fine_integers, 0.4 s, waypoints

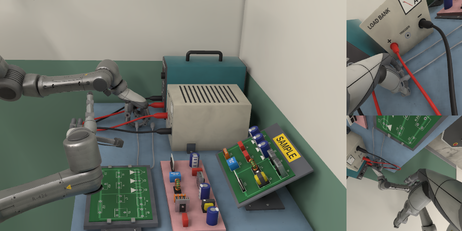R 517 19 224, 6 88 47, -26 47 -84, 104, tips 9 -10 133, 25 112 135, 7 113 135, -11 113 131. L 666 382 4, 0 0 -100, -100 3 0, 1, tips 18 -39 122, 18 -66 123, 7 -47 70, -11 -45 62. Base. Camera 604 -1140 723, 12 91 -40, 99 -11 4
51658,1911,22445,-10650,1924,2078,10370,876,-997,13307,2488,11226,13491,651,11270,13534,-1137,11310,13134,66607,38201,388,21821,-22547,41,100,1781,-3919,12205,1848,-6560,12298,694,-4718,6989,-1083,-4499,6161,0,0,0

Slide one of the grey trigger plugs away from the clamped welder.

51615,1884,22457,-10657,1926,2076,10370,877,-993,13308,2491,11221,13493,655,11266,13535,-1140,11305,13136,61250,39261,475,23543,-20741,74,16,1845,-5044,11784,2051,-5404,11793,694,-4815,6788,-1081,-4503,6128,-20,-39,-1
